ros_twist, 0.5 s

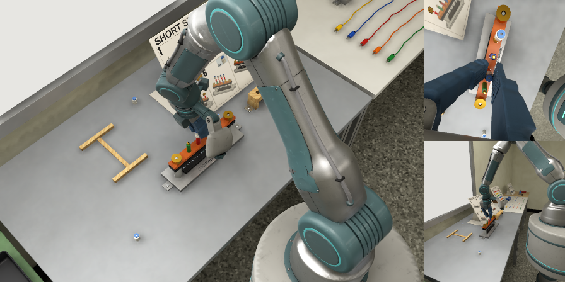R 497 -46 134, -3 -25 -97, -100 -8 5, 13. Camera -98 416 1187, 43 -36 -82, -64 -77 0

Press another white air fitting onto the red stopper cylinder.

twist: {linear: {x: 0.000, y: 0.001, z: 0.000}, angular: {x: 0.00, y: 0.00, z: 0.00}}
gripper: {position: 0.026}
